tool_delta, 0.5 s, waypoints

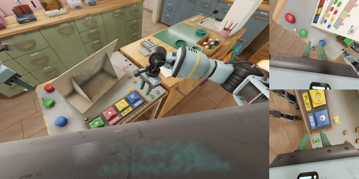R 56 468 333, -20 97 -14, -60 0 80, 39. L -463 346 271, 6 99 14, 89 1 -46, 23. Base. Head -9 54. Camera 597, 0 81 59, 100 0 0

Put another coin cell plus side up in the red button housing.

R390491521501477496500 L555586432498512502492 B500500500
